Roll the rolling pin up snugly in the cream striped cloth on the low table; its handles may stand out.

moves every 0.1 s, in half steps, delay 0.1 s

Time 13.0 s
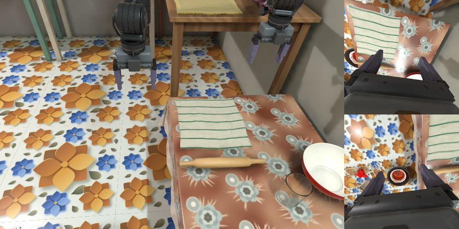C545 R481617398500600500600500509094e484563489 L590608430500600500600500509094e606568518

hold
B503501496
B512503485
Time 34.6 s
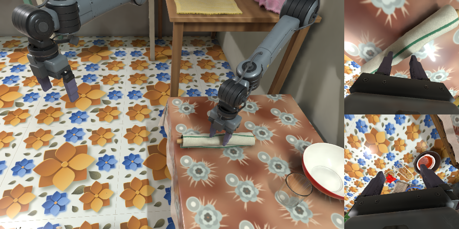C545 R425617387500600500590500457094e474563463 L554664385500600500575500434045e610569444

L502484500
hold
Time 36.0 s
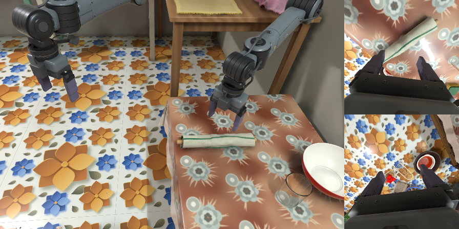C545 R425617387500600500590500457094e474563463 L553641389500600500575500434088e616568451

L499474504
L500490502
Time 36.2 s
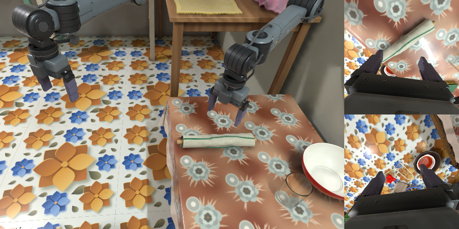C545 R425617387500600500590500457094e474563463 L553637389500600500575500434093e617567452

hold
L500500500
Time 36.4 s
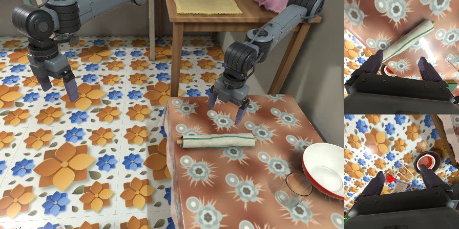C545 R425616387500600500590500457094e474563463 L553637390500600500575500434093e617567452

hold
hold
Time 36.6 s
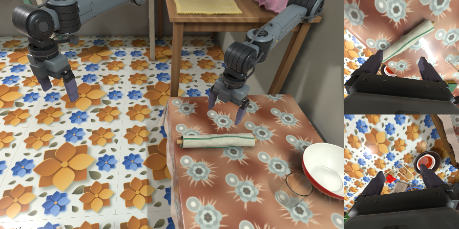C545 R425616387500600500590500457094e474563463 L553637390500600500575500434093e617567452

hold
hold
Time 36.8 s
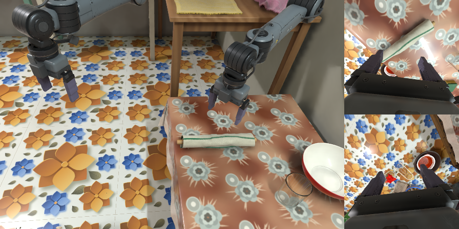C545 R425616387500600500590500457094e474563463 L553637389500600500575500434093e617567452

hold
hold
